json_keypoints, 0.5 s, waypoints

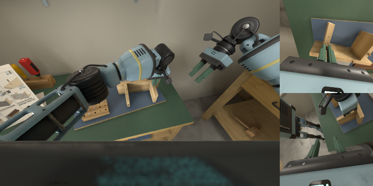R 450 -246 274, -24 56 -79, 97 11 -22, 45. L 538 -87 146, 19 5 -98, -19 98 2, 6. Base. Head 0 50. Camera 96 0 583, 64 0 -77, 0 -100 0
{"right": {"points": [478.2, -313.5, 369.4, 418.1, -249.8, 281.2, 480.9, -242.7, 267.3]}, "left": {"points": [515.1, -93.2, 263.7, 535.3, -74.0, 146.2, 540.4, -99.7, 145.8]}, "base": [0.0, 0.0, 0.000], "head": [-0.001, 0.873]}

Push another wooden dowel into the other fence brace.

{"right": {"points": [478.7, -313.4, 369.7, 418.7, -249.7, 281.5, 481.4, -242.6, 267.6]}, "left": {"points": [516.6, -93.4, 263.0, 535.4, -67.6, 145.6, 543.0, -106.0, 145.0]}, "base": [0.0, 0.1, 0.000]}
